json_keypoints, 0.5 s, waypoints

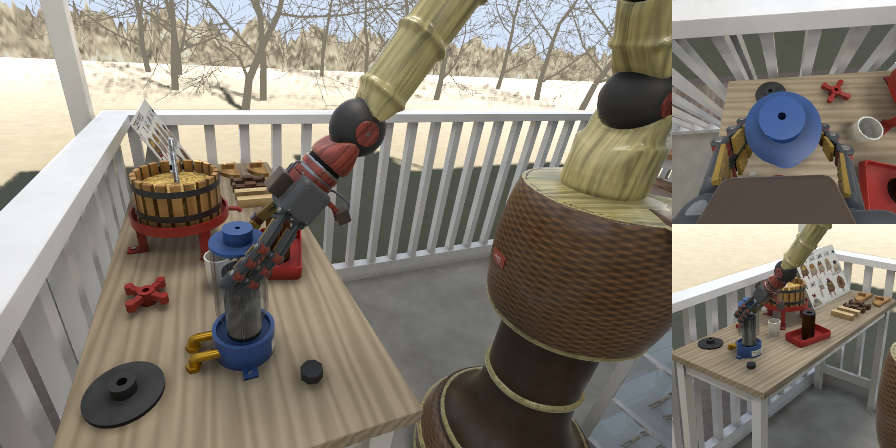R 752 274 174, 62 23 -75, 34 -94 0, 84. Camera 609 735 492, -1 -89 -45, -100 -2 6
{"arm": {"points": [677.6, 246.3, 263.8, 734.1, 322.5, 173.9, 769.8, 225.3, 173.6]}}

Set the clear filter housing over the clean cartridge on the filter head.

{"arm": {"points": [680.0, 246.9, 256.2, 738.2, 318.1, 166.0, 769.8, 229.8, 165.5]}}
